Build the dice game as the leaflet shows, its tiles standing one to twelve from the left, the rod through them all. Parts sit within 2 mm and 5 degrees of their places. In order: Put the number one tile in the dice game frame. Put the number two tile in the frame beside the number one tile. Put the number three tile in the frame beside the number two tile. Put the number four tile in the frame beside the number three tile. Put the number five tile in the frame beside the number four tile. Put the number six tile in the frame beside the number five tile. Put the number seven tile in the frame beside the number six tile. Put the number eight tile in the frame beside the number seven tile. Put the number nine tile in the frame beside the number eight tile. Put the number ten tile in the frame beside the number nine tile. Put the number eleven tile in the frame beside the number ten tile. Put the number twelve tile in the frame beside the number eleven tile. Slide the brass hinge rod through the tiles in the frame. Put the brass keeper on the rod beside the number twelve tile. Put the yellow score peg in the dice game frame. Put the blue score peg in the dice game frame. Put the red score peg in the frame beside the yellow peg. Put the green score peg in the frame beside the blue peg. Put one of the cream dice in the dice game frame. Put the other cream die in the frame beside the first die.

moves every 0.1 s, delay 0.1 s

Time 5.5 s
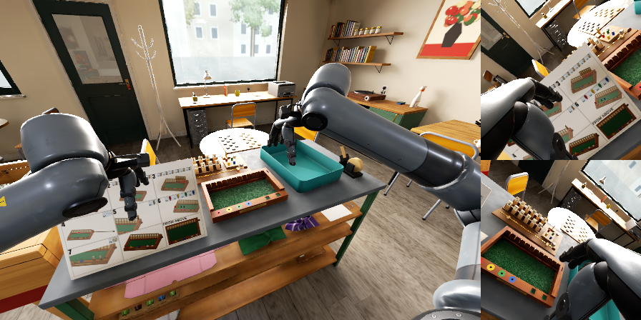C532 R529567364500600500470500595096t517487622i529606624m506607625r482607621e606559296 L434580329500600499530499405096t517513622i529394623m506393625r482393621e377565249 E483532

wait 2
Rr501490501
Rr504458495
Rr505437468
Rr504449449
Rr501477454
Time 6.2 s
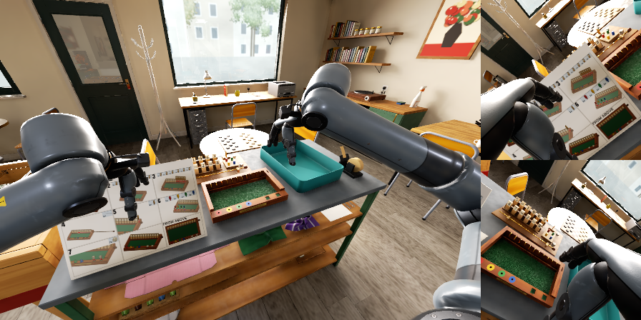C532 R529566364500600500470500595096t517487622i529606624m506607625r486563614e606559296 L434580329500600499530499405096t517513622i529394623m506393625r482393621e377565249 E483532

hold
hold
Rr500500498
R500497500 L500497500
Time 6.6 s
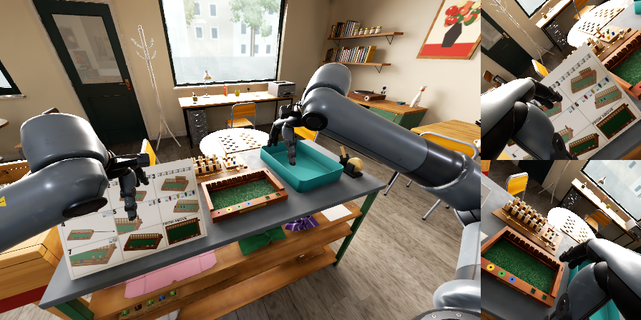C532 R529566364500600500470500595096t517487622i529606624m506607625r487540568e606559296 L434580329500600499530499405096t517513622i529394623m506393625r482393621e377565249 E483532

R500490500e500491500 L500490500e500491500
R500482500e500481500 L500482500e500482500
R500477499e500477500 L500477499e500477500
R500475499e499478501 L500475499e500477500
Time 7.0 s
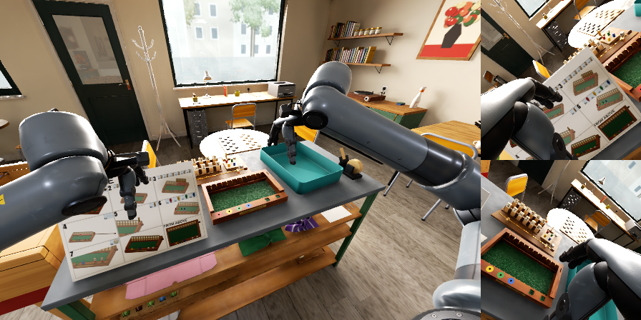C532 R529566364500600500470500595096t517487622i529606624m506607625r487540567e606557296 L434579329500600499530499405096t517513622i529394623m506393625r482393621e377563249 E483532

R500475500e499478501 L500475500e500477500
R500481500e501479499 L500481500e500479500
R500489500e502484498 L500489500e499485498
hold
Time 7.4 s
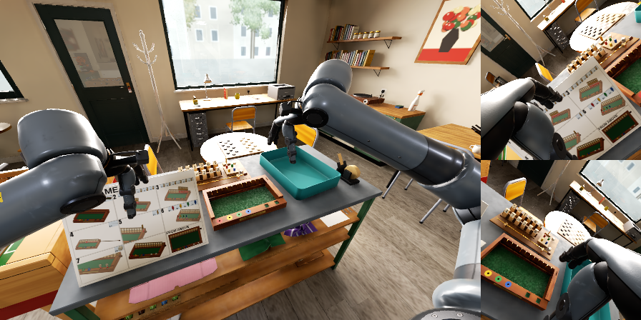C532 R529565364501600500470500595096t517487622i529606623m506607625r487540567e606558296 L434579329500600499530499405096t517513622i529394623m506393625r482393621e377564249 E483532

hold
hold
hold
hold
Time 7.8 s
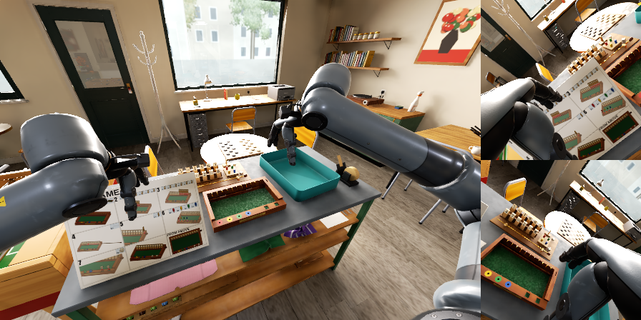C532 R529566364500600500470500595096t517487622i529606623m506607625r487540567e606559296 L434580329500600499530499405096t517513622i529394623m506393625r482393621e377565249 E483532

B501500498
B505500491
B511500479
R501501502 B517499466
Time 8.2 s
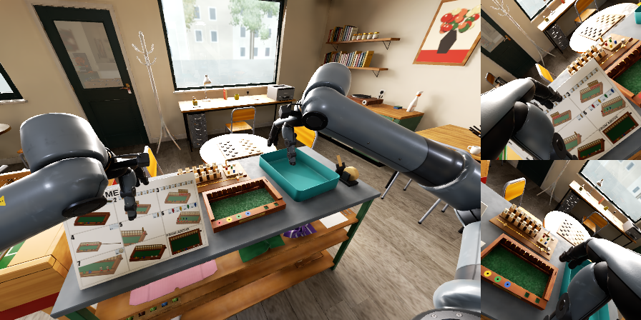C532 R529566364500600500470500595096t517487622i529606623m506607625r487540567e606559297 L434580329500600499530499405096t517513622i529394623m506393625r482393621e377565250 E483532

L502501504 B522499455
B527499447
R502501501 B532498439
R501500500 B535498432
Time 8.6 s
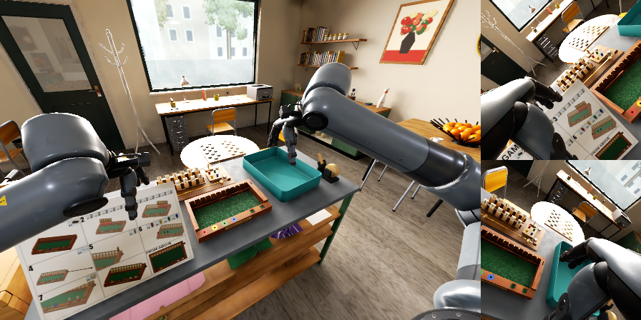C532 R530566364500600500470500595096t517487622i529606623m506607625r487540567e608559295 L434580329500600499530499405096t517513622i529394623m506393625r482393621e377565255 E483532

B538497427
L501500501 B540497425
R502500501 B541497423
B540497425
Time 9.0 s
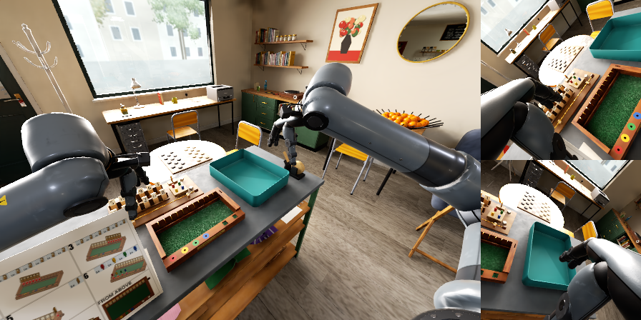C532 R530566364501600500470500595096t517487622i529606623m506607625r487540567e607559296 L434580329500600499530499405096t517513622i529394623m506393625r482393621e377565250 E483532

R501500499 B539497425
B537497429
B534498435
B531498443
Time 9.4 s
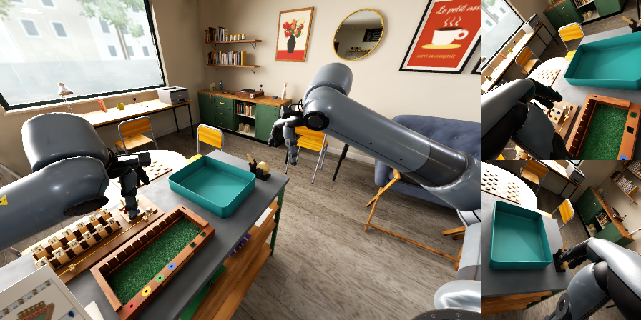C532 R530566363500600500470500595096t517487622i529606623m506607625r487540567e608559294 L434580329500600499530499405096t517513622i529394623m506393625r482393621e377565254 E483532

B526498451
R499499499 B521499460
B516499472
L499499497 B510499482
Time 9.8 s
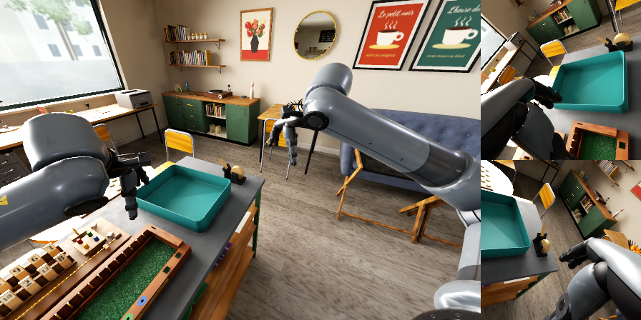C532 R530567363500600500470500595096t517487622i529606623m506607625r487540567e606559295 L434580329500600499530499405096t517513622i529394623m506393625r482393621e377565249 E483532

hold
R498498498 L499499497 B500499501
B500499508
B500499514
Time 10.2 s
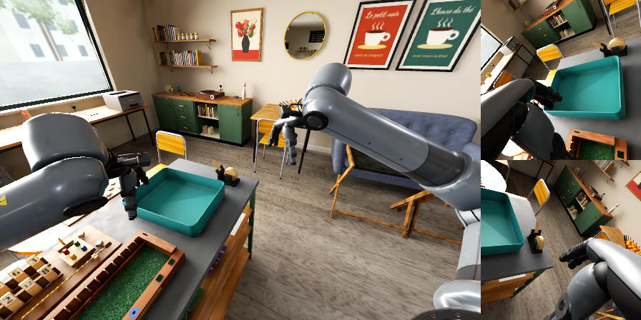C532 R529566364500600500470500595096t517487622i529606623m506607625r487540567e606559296 L434580329500600499530499405096t517513622i529394623m506393625r482393621e377565249 E482532

B500499521
R499501501 L499501501 B500499526
B500499532
B499499537
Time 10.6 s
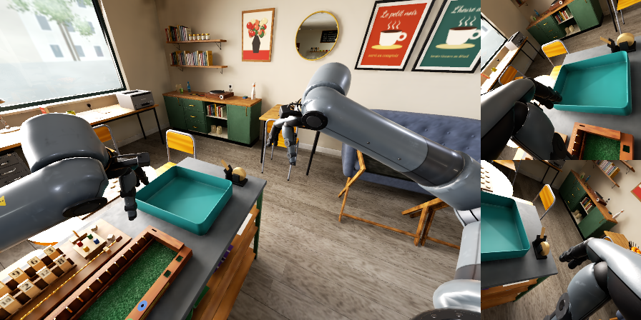C532 R529566364500600500470500595096t517487622i529606623m506607625r487540567e605559297 L434580329500600499530499405096t517513622i529394623m506393625r482393621e376565247 E482532

R499499499 L499499498 B499499543
B500499547
R499500500 L499500500 B501499552
B500499557
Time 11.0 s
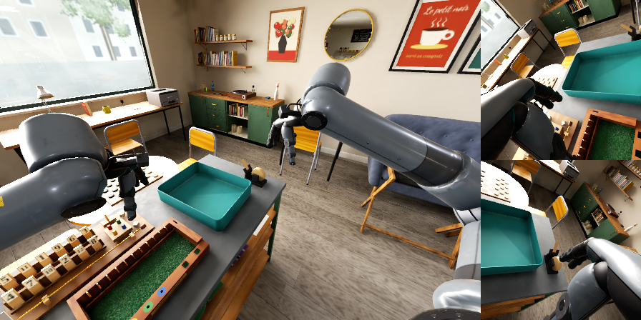C532 R529566364500600500470500595096t517487622i529606623m506607625r487540567e604559299 L433580329500600499530499405096t517513622i529394623m506393625r482393621e376565247 E482532

B500499563
B500499566
L499499498 B500499569
B500499572
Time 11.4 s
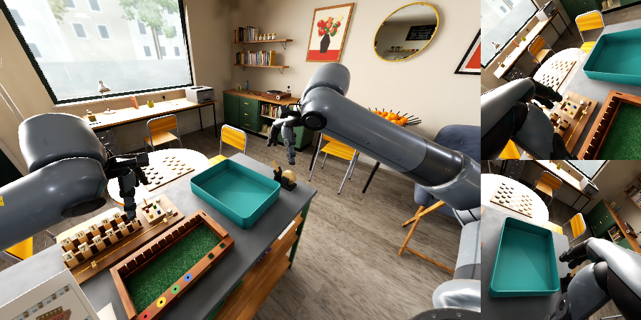C532 R529566364500600500470500595096t517487622i529606623m506607625r487540567e603559299 L433580329500600499530499405096t517513622i529394623m506393625r482393621e376565245 E482532

B500499576
R499500500 B501499579
B501499581
B500499583
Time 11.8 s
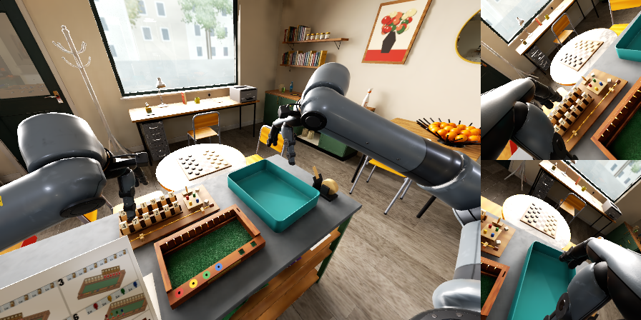C532 R529566364500600500470500595096t517487622i529606623m506607625r487540567e603559300 L433580329500600499530499405096t517513622i529394623m506393625r482393621e375565245 E482532

B500499585
B501499584
B501499585
L500500500 B500499586
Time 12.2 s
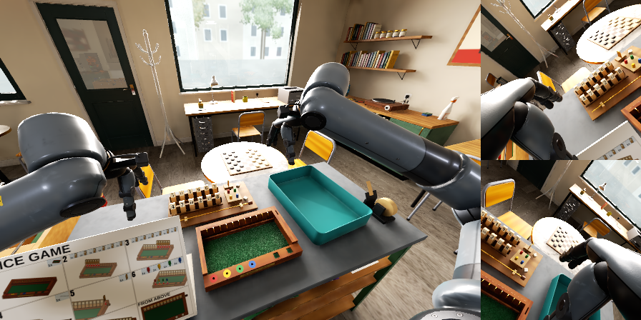C532 R529566364500600500470500595096t517487622i529606623m506607625r487540567e603559300 L433580329500600499530499405096t517513622i529394623m506393625r482393621e376565245 E483532

B500499586
B501499584
B501499583
B501499582
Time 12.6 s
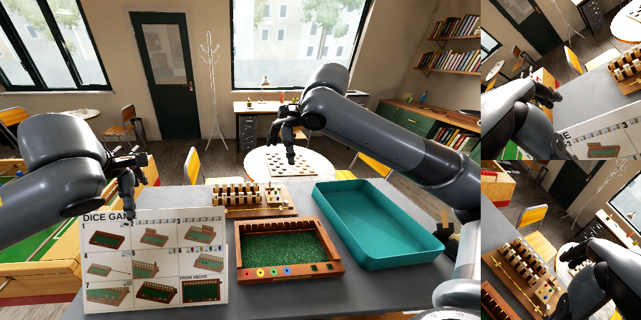C532 R529566364501600500470500595096t517487622i529606623m506607625r487540567e603559300 L433580329500600499530499405096t517513622i529394623m506393625r482393621e376565245 E483532

B501498580
B501498577
B501498575
B501498572
